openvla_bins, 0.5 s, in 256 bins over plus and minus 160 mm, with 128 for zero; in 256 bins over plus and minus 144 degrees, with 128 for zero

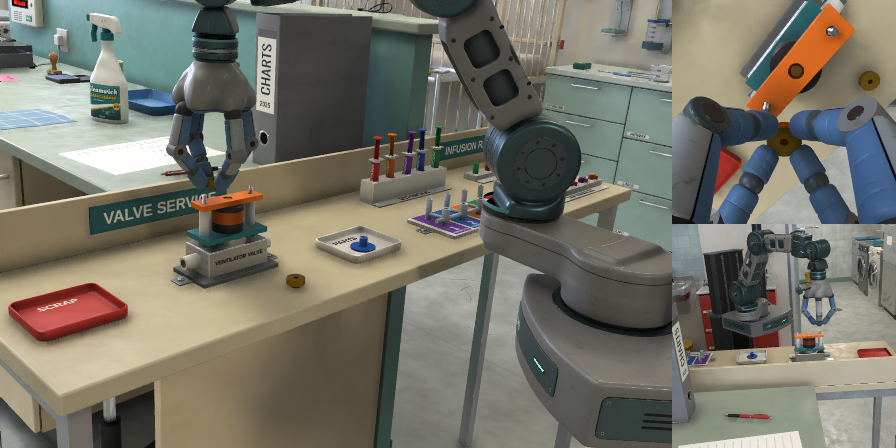R -171 -68 1018, -7 94 33, 64 30 -71, 20, tips 0 -19 156, 19 0 156, 0 20 156, -20 0 156. Base. Camera 439, 6 -94 -33

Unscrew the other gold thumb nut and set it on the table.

148 159 116 125 175 144 9 128 130 127 126 128 126 128 126 126 130 128 126 128 128 128
